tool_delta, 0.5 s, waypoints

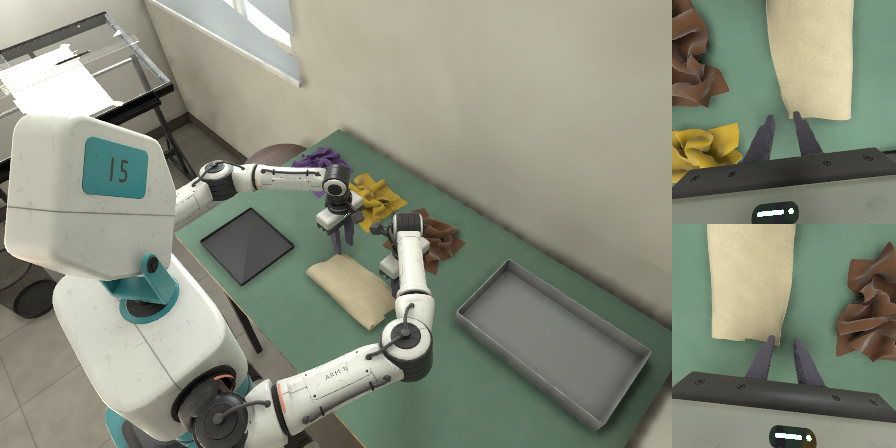R 101 990 608, 0 100 0, 73 0 68, 35. L -52 988 762, 0 100 -1, -73 0 -68, 35. Base. Camera 1025, -6 76 65, 100 7 0

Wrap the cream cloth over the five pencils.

R485507453500500500515 L510511463500500500515 B500500500
